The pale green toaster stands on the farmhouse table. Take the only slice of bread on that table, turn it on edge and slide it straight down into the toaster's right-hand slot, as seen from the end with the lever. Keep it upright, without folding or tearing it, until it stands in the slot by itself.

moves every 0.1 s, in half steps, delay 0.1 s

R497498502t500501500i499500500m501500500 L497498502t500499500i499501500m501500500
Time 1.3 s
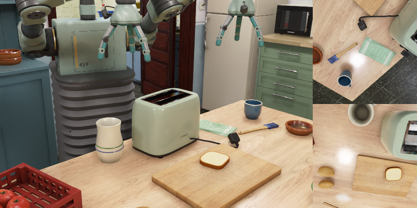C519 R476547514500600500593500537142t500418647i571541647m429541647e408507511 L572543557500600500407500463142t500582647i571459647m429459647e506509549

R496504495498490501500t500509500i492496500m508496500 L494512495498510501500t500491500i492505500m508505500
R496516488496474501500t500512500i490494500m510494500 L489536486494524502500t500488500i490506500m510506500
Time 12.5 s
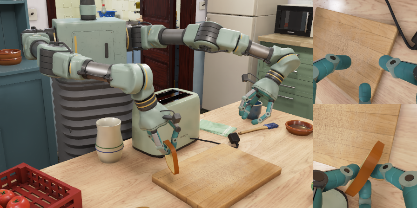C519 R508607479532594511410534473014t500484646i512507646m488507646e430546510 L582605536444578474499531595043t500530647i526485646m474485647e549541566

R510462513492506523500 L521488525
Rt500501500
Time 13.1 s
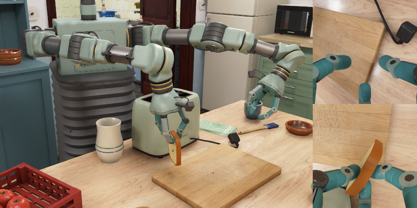C519 R510602480520598506405521475012t500485646i512507645m488507645e442544519 L586604539444578474499530595043t500530647i526485646m474485647e552541570

hold
hold
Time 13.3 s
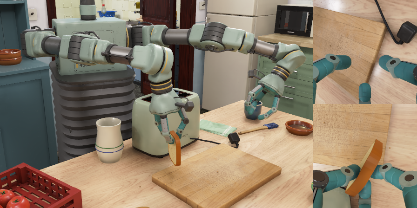C519 R511602480520598506405521475012t500485646i512507645m488507645e442544520 L586604539444579474499530595043t500530647i526485646m474485647e552541570

hold
hold
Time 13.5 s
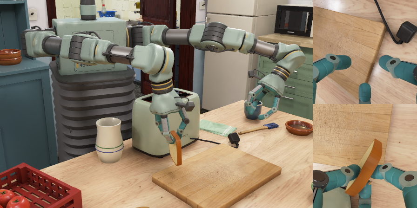C519 R511602480520598506405521475012t500485646i512507645m488507645e442545520 L587604539444578474499531595043t500530647i526485646m474485647e552541570

hold
L493496500
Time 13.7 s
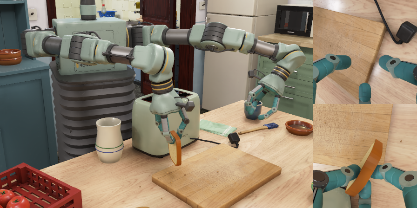C519 R511602480520598506405521475012t500485646i512507645m488507645e442545520 L586604539444578474499531595043t500530647i526485646m474485647e552541570

hold
L493496500
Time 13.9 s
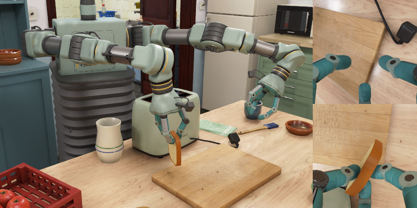C519 R511602480520598506405521475012t500485646i512507645m488507645e442545520 L586604539444578474499530595043t500530647i526485646m474485647e552541569

hold
hold
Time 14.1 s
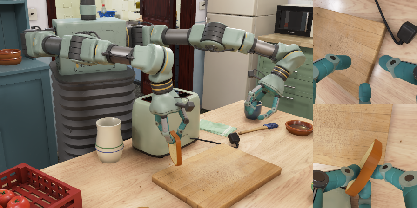C519 R511602480520598506405521475012t500485646i512507645m488507645e442545520 L586604539444578474499530595043t500530647i526485646m474485647e551541569

hold
hold
